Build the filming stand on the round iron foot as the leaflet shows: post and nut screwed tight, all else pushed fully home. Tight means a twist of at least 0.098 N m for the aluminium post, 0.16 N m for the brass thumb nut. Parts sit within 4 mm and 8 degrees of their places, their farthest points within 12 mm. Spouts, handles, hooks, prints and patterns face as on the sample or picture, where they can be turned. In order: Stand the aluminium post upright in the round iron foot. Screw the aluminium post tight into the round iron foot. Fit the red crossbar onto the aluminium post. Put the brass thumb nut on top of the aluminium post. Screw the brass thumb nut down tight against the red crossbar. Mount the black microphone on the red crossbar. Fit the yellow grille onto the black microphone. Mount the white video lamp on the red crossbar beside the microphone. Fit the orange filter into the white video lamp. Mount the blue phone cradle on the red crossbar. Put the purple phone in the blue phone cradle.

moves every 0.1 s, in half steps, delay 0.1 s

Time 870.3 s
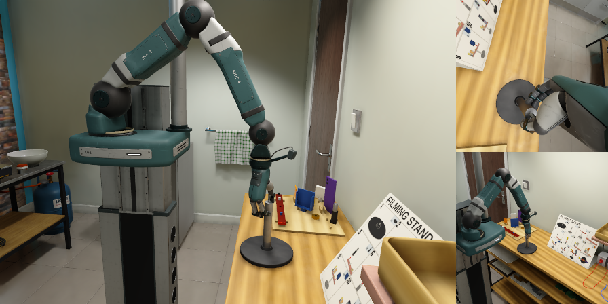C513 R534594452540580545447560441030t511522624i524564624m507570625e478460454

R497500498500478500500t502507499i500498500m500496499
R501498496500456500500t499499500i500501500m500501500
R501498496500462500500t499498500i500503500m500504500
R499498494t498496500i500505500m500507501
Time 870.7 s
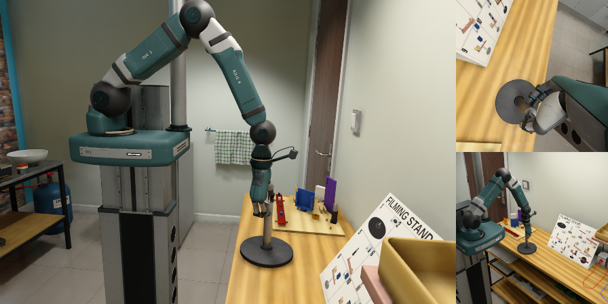C513 R533594452532580550456560433032t512520624i524565625m507570624e478460454

R498486496500496497500t500490500i500515501m500511501
R498470499t502490500i500514501
R499446502t503494500
R500428503t503500500i500504500
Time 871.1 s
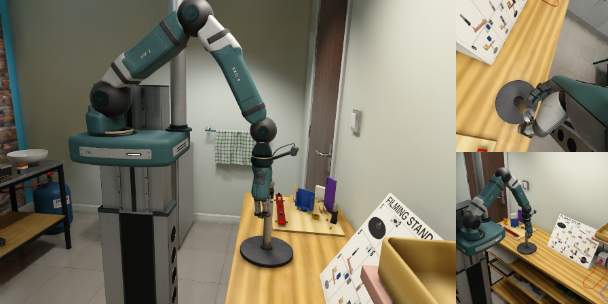C513 R533591452530580553461560430053t512511624i524578625m507580626e476458453

R499422502
R500426500t501502500
R500452500
R500482500
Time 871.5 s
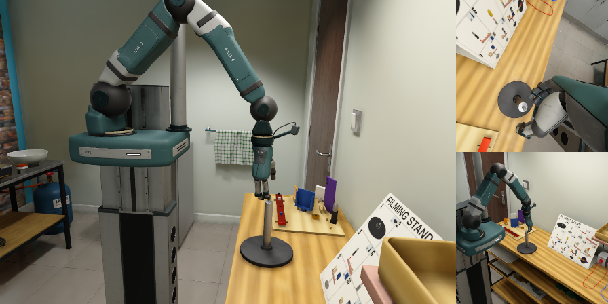C513 R533575452530580553462560430056t515511624i524582625m507582626e467449454

hold
hold
R500500500
hold
